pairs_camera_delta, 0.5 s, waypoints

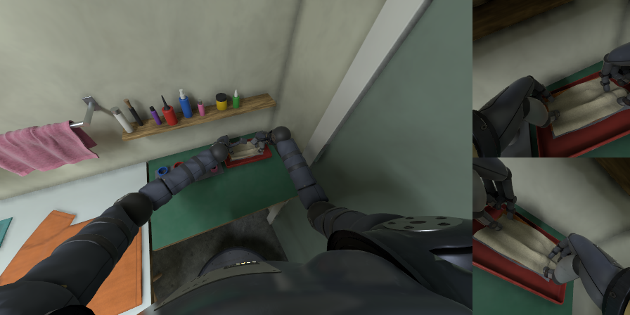R 113 -48 818, -7 59 80, -30 -78 55, 10, tips 15 30 124, 16 67 125, 7 44 71, -10 41 63, -21 39 57. L -25 -42 802, 30 36 88, 29 85 -45, 10, tips 15 -29 124, 15 -65 126, 7 -44 74, -10 -40 66, -22 -39 60. Base. Camera 652, 0 -59 -81

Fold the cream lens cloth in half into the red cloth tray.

R: position x=-1 y=+0 z=+6 rotation rx=-0.3 ry=+0.0 rz=-0.1 grip=+12 thumb thumb_x=-1 thumb_y=-10 thumb_z=+1 index index_x=-1 index_y=+5 index_z=+1 middle middle_x=-1 middle_y=+0 middle_z=+3 ring ring_x=+0 ring_y=+0 ring_z=+2 little little_x=+0 little_y=+0 little_z=+2 | L: position x=+0 y=+0 z=+1 rotation rx=-0.1 ry=+0.0 rz=+0.0 grip=-1 thumb thumb_x=+0 thumb_y=+0 thumb_z=+0 index index_x=+1 index_y=+0 index_z=-1 middle middle_x=+0 middle_y=+0 middle_z=+0 ring ring_x=+0 ring_y=+0 ring_z=+0 little little_x=+1 little_y=+1 little_z=-1 | base forward=+0 left=+0 turn_left=+0.0
